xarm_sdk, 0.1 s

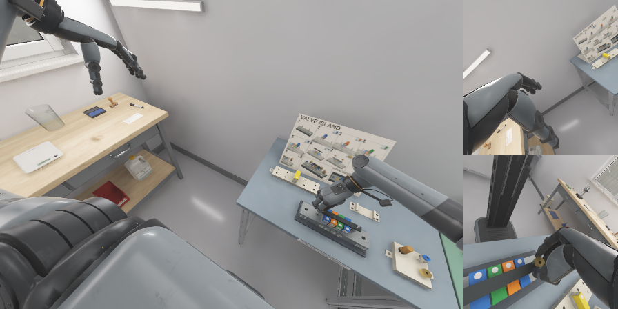R 540 -145 108, -1 -2 -100, -63 77 -1, 17, tips 16 28 123, 25 62 124, 6 60 124, -14 43 57. L 329 508 553, 0 0 -100, -100 0 0, 96, tips 17 13 122, 29 -106 123, 6 -107 125, -18 -107 121. Base. Camera 118 40 721, 58 35 -73, 51 -86 0
right.set_servo_cartesian([539.7, -145.4, 108.2, -179.2, -1.1, -140.7])
right.set_gripper_position(149)
right.move_thumb(15.6, 27.7, 123.5)
right.move_index(24.9, 62.3, 123.9)
right.move_middle(5.6, 59.7, 123.9)
right.move_ring(-13.6, 42.8, 56.5)
left.set_servo_cartesian([329.0, 508.3, 553.2, -180.0, 0.0, -90.0])
left.set_gripper_position(850)
left.move_thumb(16.9, 12.7, 121.9)
left.move_index(29.1, -106.0, 123.5)
left.move_middle(5.6, -106.9, 124.6)
left.move_ring(-18.0, -107.0, 121.0)
base.move(0.0, 0.0, 0.0)

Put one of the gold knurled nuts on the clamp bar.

right.set_servo_cartesian([539.5, -145.2, 107.2, -180.2, -0.8, -170.7])
right.set_gripper_position(21)
right.move_thumb(19.6, 45.7, 118.5)
right.move_index(23.9, 52.3, 120.9)
right.move_middle(5.6, 54.7, 121.9)
right.move_ring(-13.4, 42.4, 56.8)
left.set_servo_cartesian([329.5, 509.0, 552.7, -180.0, 0.0, -90.0])
